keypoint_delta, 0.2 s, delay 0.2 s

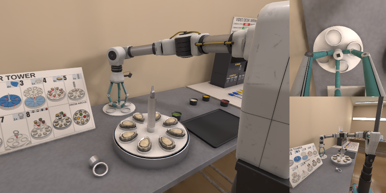R -149 408 847, 0 100 0, 4 0 -100, 28, tips 0 -20 199, 20 12 199, -16 9 199. Base. Camera 1253, 1 38 92, 100 -1 0

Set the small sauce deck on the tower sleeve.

R500481499501499484500499514t500514496i482488494m516491494 B500500500
